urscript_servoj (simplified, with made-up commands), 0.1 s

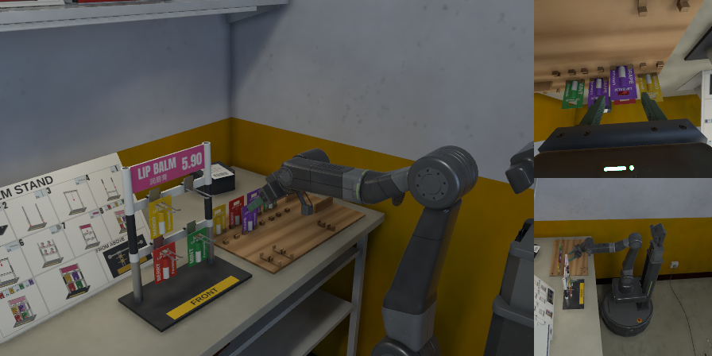R joints 4 4 92 1 37 -1, 549 -100 111, 73 -4 -68, 6 100 0, 65. Torso joints 163. Base. Camera -225 886 708, 56 -73 -38, -79 -61 1
servoj([0.0756, 0.0707, 1.6118, 0.0178, 0.6423, -0.0211])
rq_move(105)
set_torso([0.163])
set_base([0.000, 0.000, 0.0000])

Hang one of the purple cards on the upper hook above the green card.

servoj([0.0740, 0.0815, 1.6112, 0.0161, 0.6321, -0.0187])
set_base([0.000, 0.000, 0.0001])
